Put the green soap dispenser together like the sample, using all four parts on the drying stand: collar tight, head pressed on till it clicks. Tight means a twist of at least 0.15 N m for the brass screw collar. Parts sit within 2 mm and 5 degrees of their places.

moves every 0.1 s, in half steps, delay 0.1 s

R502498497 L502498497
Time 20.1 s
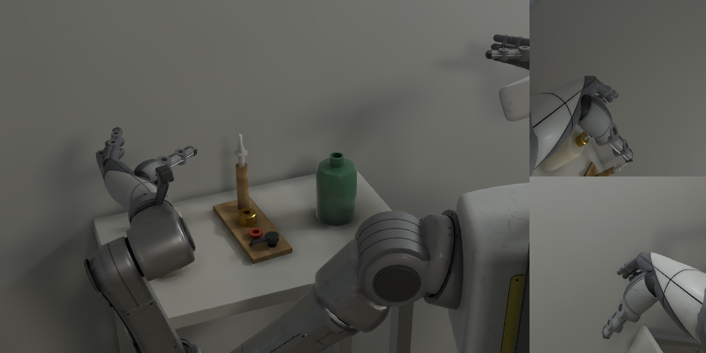C531 R600661637407496535533526591104t509490633i525612635m507613635r489613631e700715581 L448661553533493594594500467104t509510633i525388635m506387635r489387631e469750508

Li499500500m500502500
Li497500500m499521498r500511501
Li494500500m499547484r499545493
Li493500500m500557458r499563468
Lm501540454r500552443
Lm501516468r500523451
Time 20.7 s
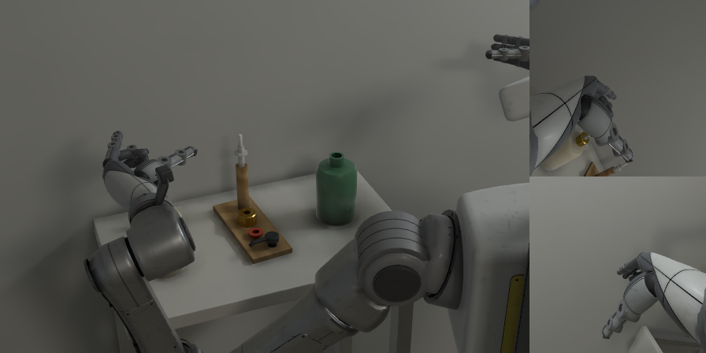C531 R600661637407496535533526591104t509490633i525612635m507613635r489613631e700715581 L448661553533493594594500467077t509510633i518388634m505445605r488445610e469750507

Lr501504474
Lm500501493
Lt500498501i499501500r501500498
R496504495501498498500t500501500i500499500r500497500 L508504503496498502500t501494501i500504501
R488512490502496497500t500506502i500497501m500498500 L517512511489498502500t502491501i500507501
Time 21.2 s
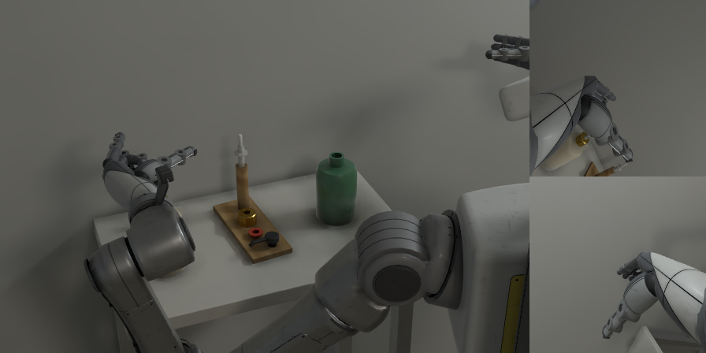C531 R600661637407496535533526591104t509490633i525612635m507613635r489613631e700715581 L448661553533493594594500467071t509509633i516392635m506453581r489457572e469750507

R477522485503494495500t500502500i500499500r500499500 L529524521479496503500t502490500i500507499
R468532479504492493500i500499500m500497500r500499500 L541532529469494504500i500504499
R463538476504490493500 L545538534463492505500i500503498e479478422
R460540474505490492500t500499500i500503499m500499500 L548540536462490506500t501498499i500504499e471460395
R458538473505488492500 L550544537462492506500t501495499i500507496e465444408
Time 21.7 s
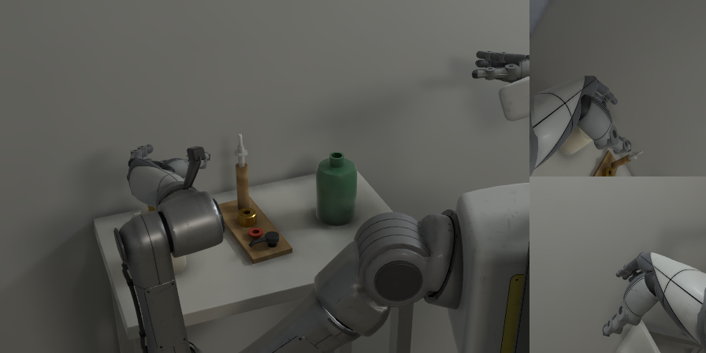C531 R592669632404500529528521594099t509493633i525606637m507610635r489610631e698718580 L456671561527517595596495473054t511498634i517402636m506453580r489457572e466748498

R457542474505488492500 L550544537461492505500t502491496i500509493e451424425
R459542475505488492500 L549542539461492505500t502490493i499510490e441398433
R459540475505490492500 L550542540460492507500t503490490i500510492e433370445
R460540474507490490500 L550542540460492507500t502491492i500506495e432350477
R458542473507488490500 L550544540461492505500t502492495i501504498e432318487
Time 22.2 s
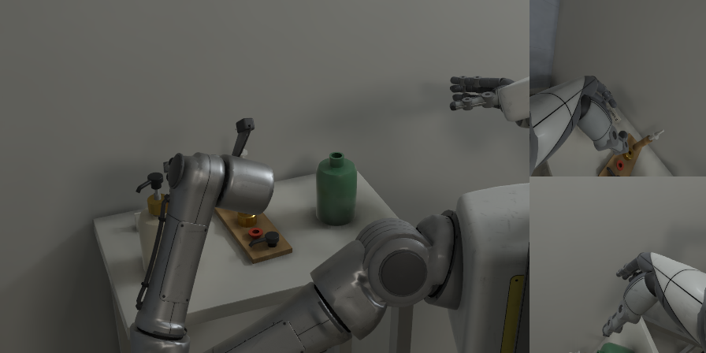C531 R579681625402507519520513597100t509492634i524607637m507610635r489610631e693724580 L470685572518552583598493484029t514482624i516419624m506453580r489457572e450718477

R457542474504488491500 L549544542461492505500t500499499i500503500e441304521
R458540473504490491500 L551546543461492505500t500501500e453320568
R459540475505490492500 L548544543461492505500t500501500e472336601
R459540475505488492500 L545546541461492505500t500498500e493336610
R459540475505488492500 L541548536460492507500t501496500e514330610
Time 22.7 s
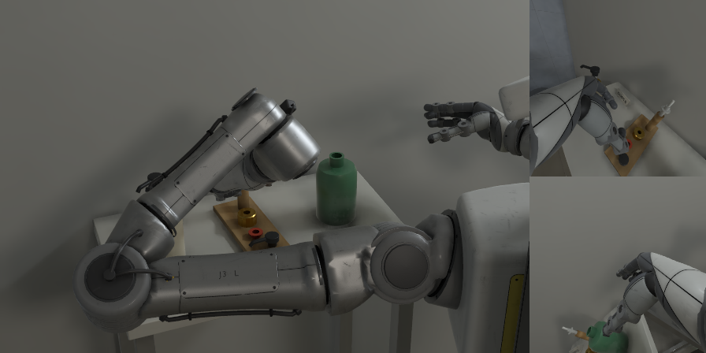C531 R568691619401514510512508599100t509492634i524607637m507610635r489610631e689727580 L480698582510576564600493493026t515480622i517422624m506453580r489457572e441681489

R459542478507490490500 L536552533460492507500t500499500i500502499
R457542482507490490500 L528554530461492505500t500497499i501505498m500500498r500499498
R458544484505488489500 L522560529461492505500t500499500i500499500m501500500r500499500
R462542489504488491500 L517558525463494505500i500498501
R466538494504490493500 L511554519467494503500m500500501r500500501e561440593
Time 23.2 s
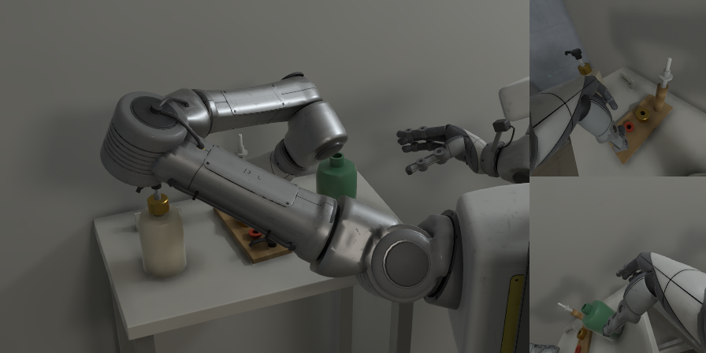C531 R556705614403523500501502600100t509492634i524607637m507610635r489610631e683729581 L487716590500595531600499504023t515477622i517423623m507453580r489456571e455635523

R473530494503494495500 L507544512475496502500
R480520494503496495500 L503530507483498501500
R491510496 L503514502491500499500
L503504499
L503498499500500500500
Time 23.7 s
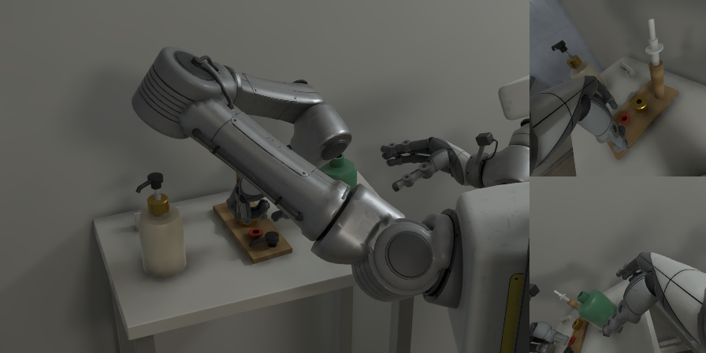C531 R551710614403526498498500600100t509492634i524607637m507610635r489610631e681730581 L488723592498598517600501506023t515477622i517422624m507453580r489456571e462631534

hold
hold
L502498497
hold
R502496497
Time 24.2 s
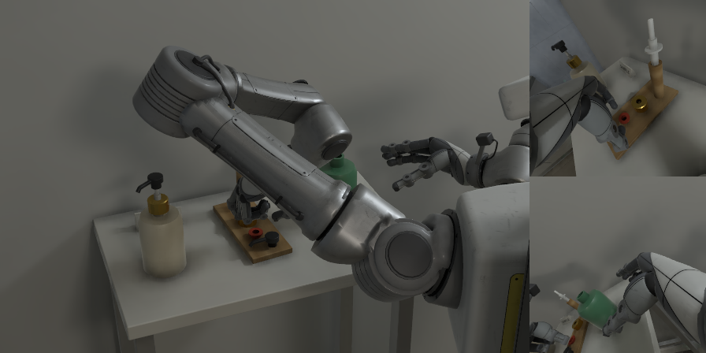C531 R551710614403526498498500600100t509492634i524607637m507610635r489610631e681730581 L488724592498598517600501506023t515477622i517422624m507453580r489456571e462631534

hold
R502496497
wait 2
R483504496 L498504499
R462510496 L494512501
R440516497 L491520503
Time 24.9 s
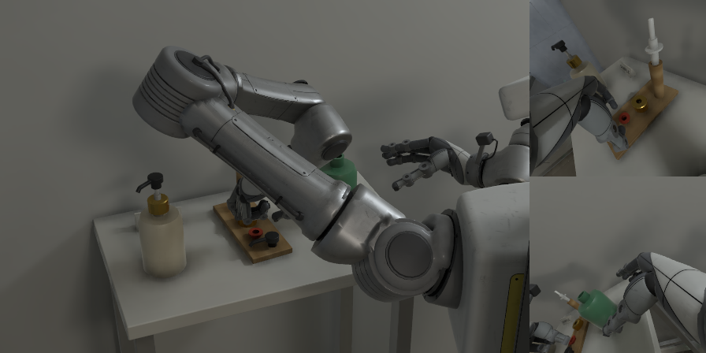C531 R550710613403526498498500600100t509492634i524607637m507610635r489610631e679730581 L488724592498598518600501506023t515477622i517422624m507453580r489456571e462631534

R430518497 L491524503
R427518495 L493524503
R431518496500500500500t500502500i500504499m500498500r500498500 L497522501
R443516496t501505500i500501499m500495500r500495500 L498518499
R454512497t501505500m500495500r500495500 L501514498t500498500i500502500
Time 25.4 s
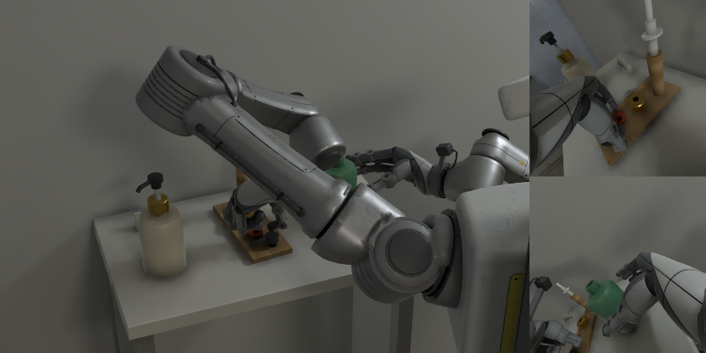C531 R532715613403526497497500600099t509493634i524607636m507609635r489609631e663734582 L486730593498598517600501506023t515477622i517422624m507453580r489456571e463632537

R469506496t501504500i500498499m500495500r500495500 L501508498t501495500i500505500
R482502498t501505500i500496500m500495500r500495500 L503504499t501495500i500505500
R495500497t501505500i500496500m500495500r500495500 Lt501495500i501505500
Rt501505500i500495500m500495500r500495500 Lt501495500i501505500
Rt501505500i500496500m500495500r500495500 Lt501495500i501505500
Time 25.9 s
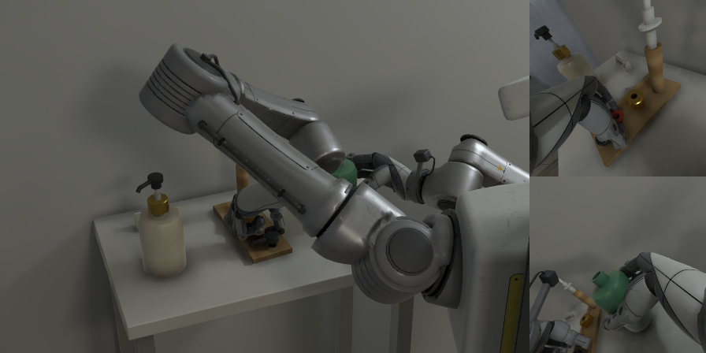C531 R524717613403526497497500600084t511502634i524604636m506601635r489601631e655735582 L485733593498598517600501506015t516472622i518427624m507453580r489456571e464632539

R501498498t501505500i501496500m500495500r500495500 Lt501495500i500505500
Rt501505500i501496500m500495500r500495500 Lt500499499i500502499
Rt500500501i500496500m500501500r499500500 Lt500497499i500504498m500500497r500500497
Ri500496500m500501500 Lt500497499
Ri500495500 Lt500496499i500504499m500500496r500500497
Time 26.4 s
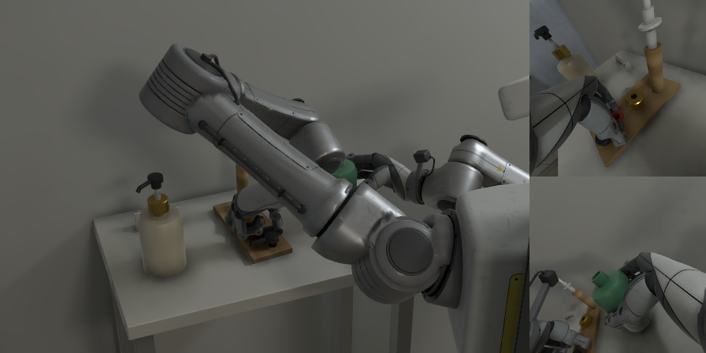C531 R524717613403526497497500600075t511505634i525597636m506596635r489596631e655735582 L485733593498598517600501506011t516469622i518430623m507453579r489456571e464632539

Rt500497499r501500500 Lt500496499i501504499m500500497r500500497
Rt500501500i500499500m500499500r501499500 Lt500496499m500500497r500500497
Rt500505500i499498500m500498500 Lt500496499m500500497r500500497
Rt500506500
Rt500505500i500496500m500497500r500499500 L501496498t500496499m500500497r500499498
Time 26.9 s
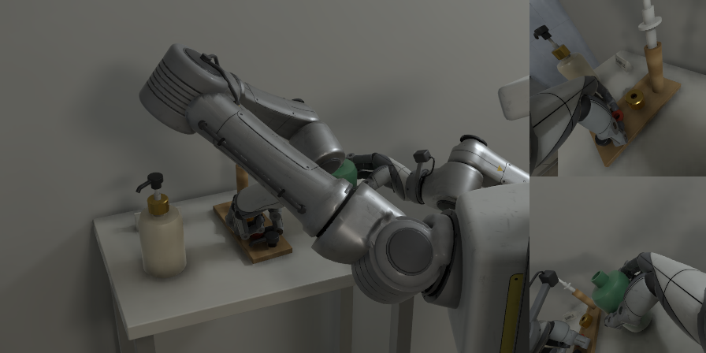C531 R524717613403526497497500600075t511505634i525595635m506597635r489597631e655735582 L486733593498598517600501506011t517469622i518430623m507453574r489456566e464632539

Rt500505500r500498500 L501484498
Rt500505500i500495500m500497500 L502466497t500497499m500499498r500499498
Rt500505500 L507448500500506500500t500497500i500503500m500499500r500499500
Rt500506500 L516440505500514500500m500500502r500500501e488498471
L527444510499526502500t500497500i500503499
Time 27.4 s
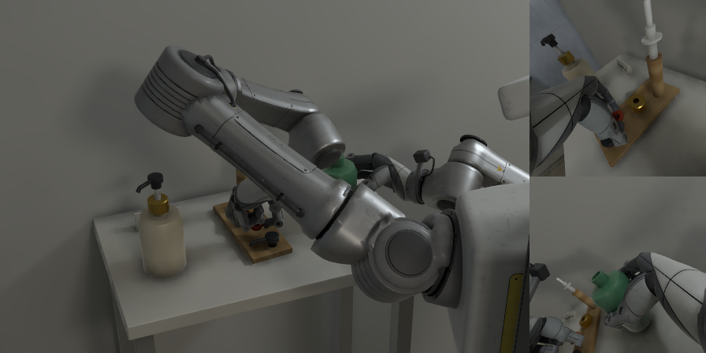C531 R524717613403526497497500600073t511506634i525595635m506596635r489596631e655735582 L486727593499598518600500505011t517469622i518430624m507452571r489455563e463631535

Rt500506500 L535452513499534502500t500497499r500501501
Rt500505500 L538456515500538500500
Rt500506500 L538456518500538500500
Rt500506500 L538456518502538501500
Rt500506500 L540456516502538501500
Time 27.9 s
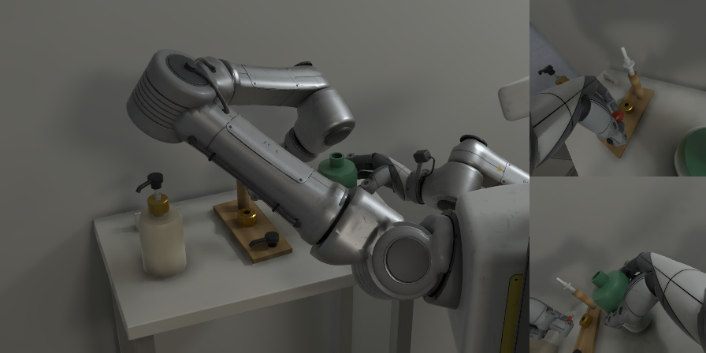C531 R524717613403526497497500600073t511506634i525594635m506596635r489596631e655735582 L494715598503599516597501476011t516469622i518430624m507453573r489455565e461630529

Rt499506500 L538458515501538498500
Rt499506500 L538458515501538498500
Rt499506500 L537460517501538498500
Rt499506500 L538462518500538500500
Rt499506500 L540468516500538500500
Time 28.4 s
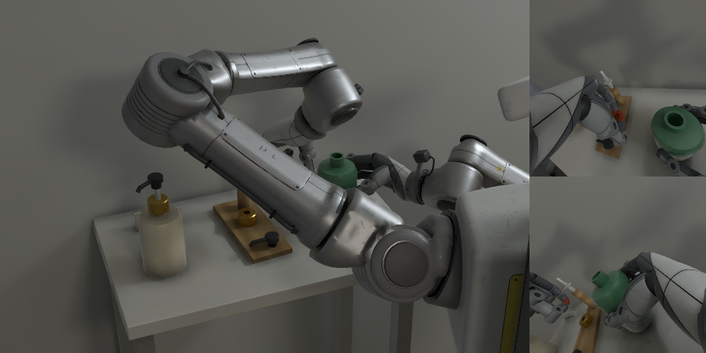C531 R524717613403526497497500600073t511506634i525594635m506596635r489596631e655735582 L504704602509599515583501445011t516469622i518430624m507453573r489455565e459629525

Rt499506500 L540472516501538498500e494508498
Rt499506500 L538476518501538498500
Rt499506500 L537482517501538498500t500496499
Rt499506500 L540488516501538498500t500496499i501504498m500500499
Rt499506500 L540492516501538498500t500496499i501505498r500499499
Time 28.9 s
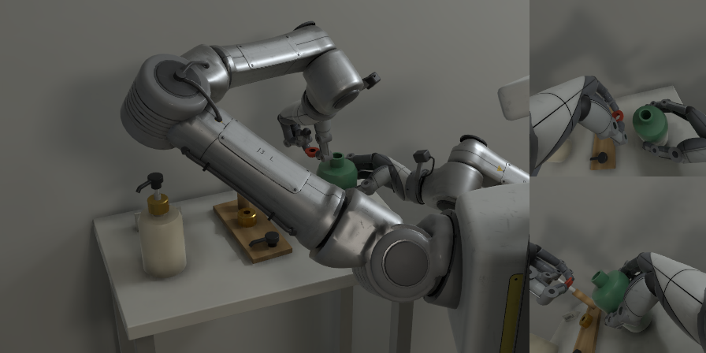C531 R524717613403526497497500600073t511505634i525594635m506596635r489596631e655735582 L514698607513599511560501420011t516469622i518430624m507453573r489455565e459630524

Rt499506500 L538494518501538498500t500496499m500499498
Rt499506500 L537494517501538498500t500496499r500499499
Rt499506500 L532500514501532498500t500495499r500500499
Rt499506500 L523508508501522498500
Rt499506500 L512514503501512498500
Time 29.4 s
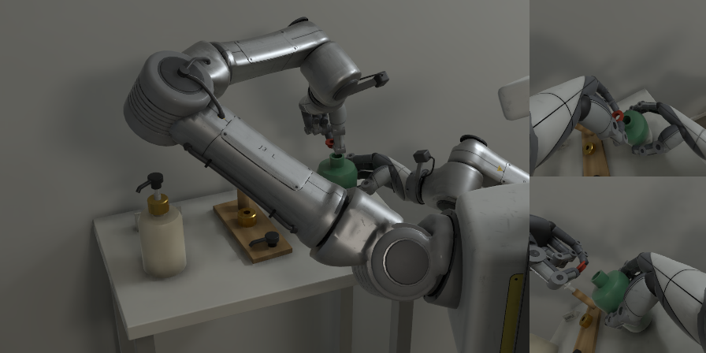C531 R524717613403526497497500600073t511505634i525594635m506595635r489596631e655735582 L523697612516599506530501405011t516469622i518431623m507452571r489454563e460629526

Rt499506500 L506516499t499496499i500503499
Rt499506500 L502510497t499497499m500500501r500500501
Rt499506500 Lt499497499m500501502
Rt499506500 Lt499497499r500501502
Rt499506500 Lt499497499
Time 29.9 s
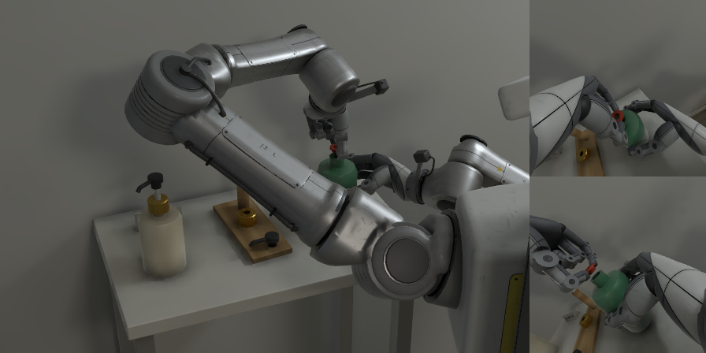C531 R524717613403526497497500600073t511505634i525594635m506595635r489596631e655735582 L524700613517598505525501403011t516469622i518431623m507453572r489455564e460629527

Rt499506500
Rt499506500
Rt499506500
Rt499506500 L504496498
Rt499506500
Rt499506500
Rt499506500 L502498497t499497499m500500501
Rt499506500 Lt499497499
Rt499506500 L501500498t499497500
Rt499506500 L501506498t499497500
Rt499506500 L500510500t499497499
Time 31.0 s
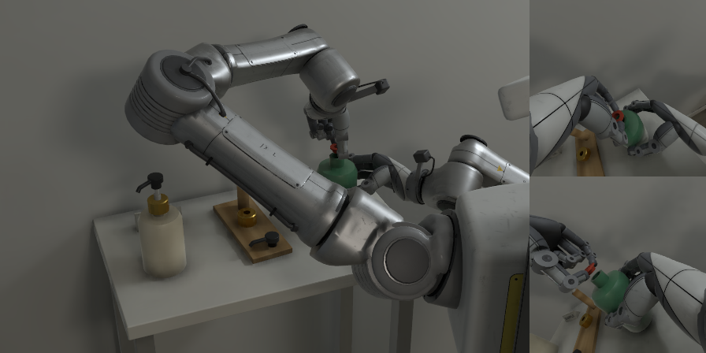C531 R524717613403526497497500600073t511505634i525594635m506595635r489596631e655735582 L525700613517598505525501403011t516469622i518431623m507453573r489456565e460629527

Rt499506500 L501508498t499496499
Rt499506500 Lt499497499
Rt498506500 L502500497t499497499
Rt498506500 Lt499497499
Rt498506500 Lt499497499
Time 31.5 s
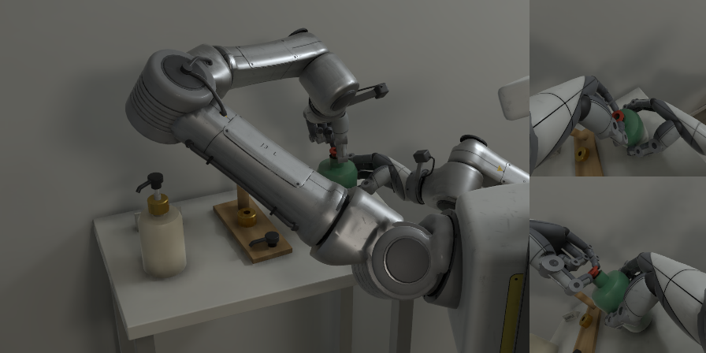C531 R524717613403526497497500600073t511505634i525594635m506595635r489596631e655735582 L524702613517598505525501403011t516469622i518431623m507453573r489456565e460629528

Rt498506500 Lt499497499
Rt498506500 Lt499497499
Rt498506500 L501500498t499497499
Rt498506500 L501502498t499497500
Rt498506500 L501504498t499497500
Rt498506500 Lt499497499
Rt498506500 Lt499496499
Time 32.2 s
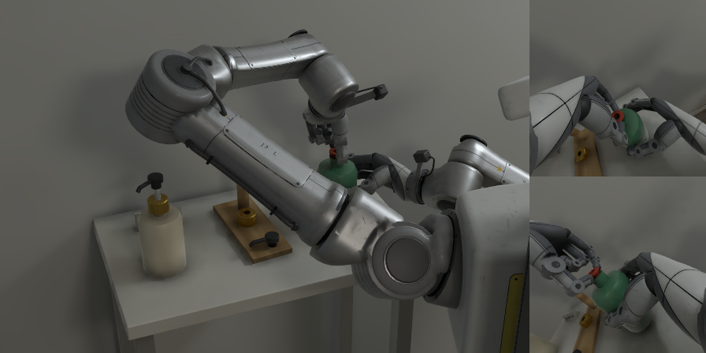C531 R524717613403526497497500600073t511505634i525594635m506595635r489596631e655735582 L524702613517598505525501403011t516469622i518431623m507453573r489456565e460630528

Rt498506500 L501500498t499496499
Rt498506500 Lt499496499
Rt498506500 Lt499496499
Rt498506500 L502496497t499496500
Rt498506500 L504492498t499496500
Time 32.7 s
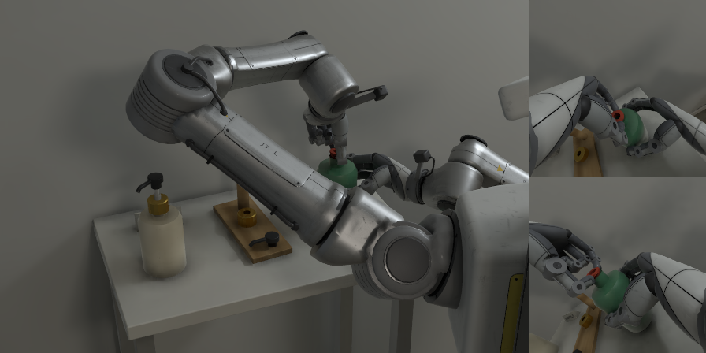C531 R524717613403526497497500600073t511505634i525594635m506595635r489596631e655735582 L524703613517598505525501403011t516469622i518431623m507453573r489456565e460629528

Rt498506500 Lt499496499
Rt498506500 Lt499496499
Rt498506500 L502500497t499497499
Rt498506500 L502502497t499497499
Rt498506500 L501504498t499497499
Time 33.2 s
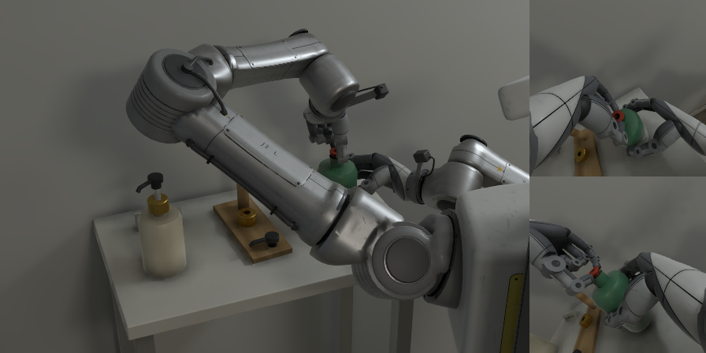C531 R524717613403526497497500600073t511505634i525594635m506595635r489596631e655735582 L524702613517598505525501403011t516469622i518431623m507453573r489456565e461629528

Rt498506500 Lt499496499
Rt498506500 Lt499496499
Rt498506500 Lt499496499
Rt498506500 Lt499496499
Rt498514500i500493500m500496499r500498500 Lt499494498i501505498
Rt499524499i500487500m500493499r500496500 L502502497t499491497i501508497m500499498r500499498
Rt500530497i499483499m500491499r500495500 L502504497t499490497m500500497r500499497e500506507
Rt499529497 L501504498t499491498m500500497
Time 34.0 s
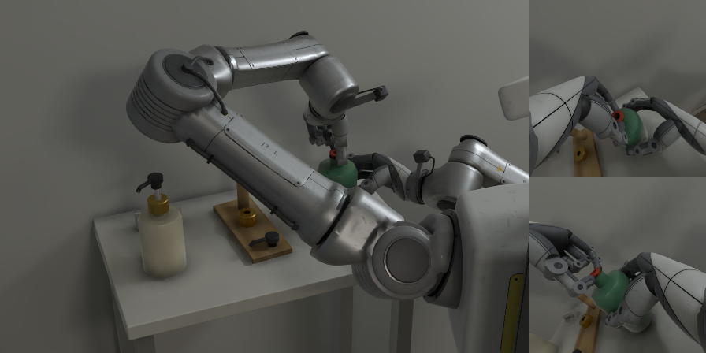C531 R524717613403526497497500600072t511506634i525594635m506595635r489596631e655735582 L524703613517598505525501403011t517469622i518431623m507453573r489455565e461629528

Rt500530496i499482499m500490499 Lt500495499i501504499m500500499r500501500
Rt499530497r500495500 Lt500500501i500500501m500500502r500501502
Rt499530497 Lt500501500i500499500
Rt499530497 Lt500501500
Rt499530496i499483499 Lt500501500i500499500
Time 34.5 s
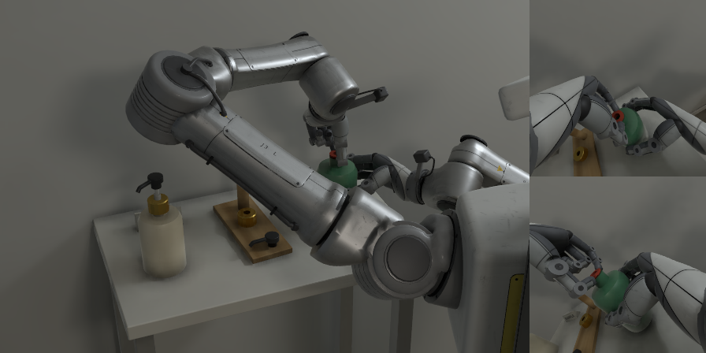C531 R524717613403526497497500600071t511507634i525593635m507594635r489595631e655735582 L524703613517598505525501403012t516470622i518430623m507453572r489456564e460630529

Rt499530496 Lt500501500i500498500
Rt499530496 L504500498t499505500i499494500m500500501
Rt499530496 Lt499507500i499493500m500500504r500501503
Rt499530497 Lt499505500m500500505r500501505
Rt499530497 Lt500501500m500500505r500501505
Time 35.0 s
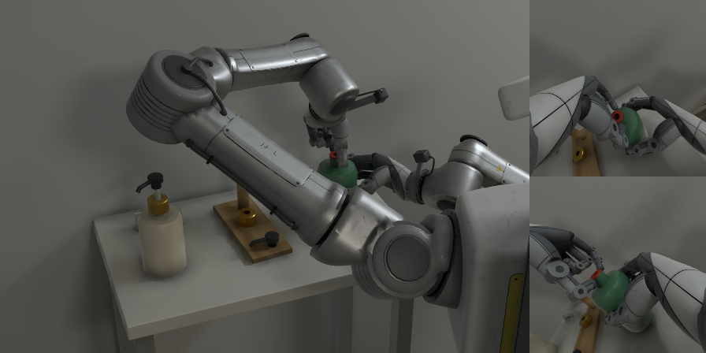C531 R524717613403526497497500600071t511507634i525593635m507594635r489595631e655735582 L524704613517598505525501403020t516475622i517425623m507453574r489456565e460630529

Rt499530497 Lr500500504
Rt499530497 Lm500500502
Rt499531497 L501490498
Rt499531496 L501476498m500500501
Rt499531496 L498460496500496500500
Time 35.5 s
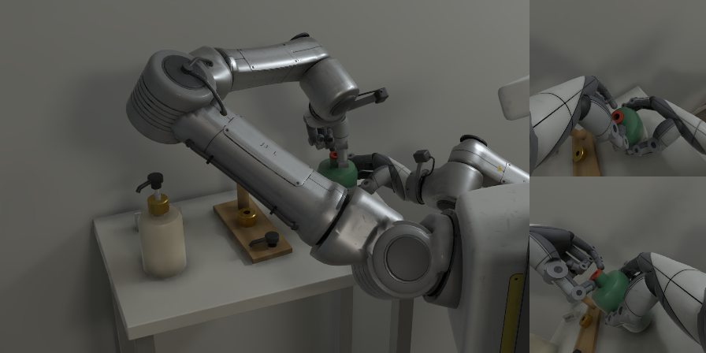C531 R524717613403526497497500600071t511507634i525593635m507594635r489595631e655735582 L524703613517598505525501403022t515476622i517422623m507453580r489457571e460630529

Rt499531496 L491450496503488499500
Rt499531497 L481454497504478498500
Rt499530497 L470466495507470497500
Rt499530496 L464476496507464497500t500497500i500503500
Rt499531496 L463480495507460497500t500496500i500504500
